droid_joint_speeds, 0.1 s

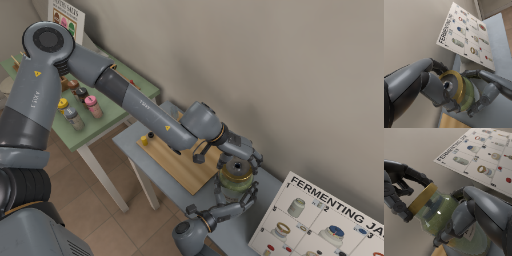R joints 63 24 -112 95 -25 -96 -146, 543 62 909, 80 59 -9, 59 -80 1, 96, tips 17 -14 121, 29 110 122, 6 106 125, -18 105 121. L joints 113 67 -123 123 66 -22 50, 550 70 989, 2 1 -100, -71 70 0, 86, tips 16 3 124, 28 -98 125, 6 -100 125, -14 -43 57. Torso joints 657. Base. Camera 244 -160 1630, 36 52 -77, 78 -62 -6

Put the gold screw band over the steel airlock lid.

[0.00, -0.01, 0.00, -0.01, 0.00, 0.01, 0.00, 0.07, 0.000, 0.000, 0.000, 0.000, 0.000, 0.000, 0.000, 0.000, 0.000, -0.010, 0.000, -0.009, -0.04, -0.06, 0.29, -0.28, 2.18, 0.01, -2.59, 0.26, 0.000, 0.000, 0.000, 0.000, 0.000, 0.000, 0.000, 0.000, 0.000, 0.000, 0.000, 0.000, 0.001, 0.000, 0.000, 0.00]
